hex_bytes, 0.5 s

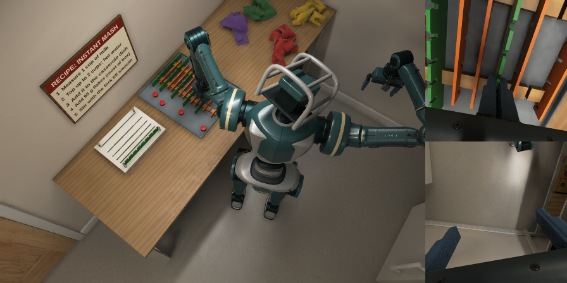R 672 1218 769, 0 100 0, -96 0 27, 110. L -94 1537 926, -1 100 -1, 80 0 -60, 3. Base. Camera 2379, -3 91 40, 100 3 0

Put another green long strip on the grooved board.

80080080080080080000068079D49D800800800FFB800800800
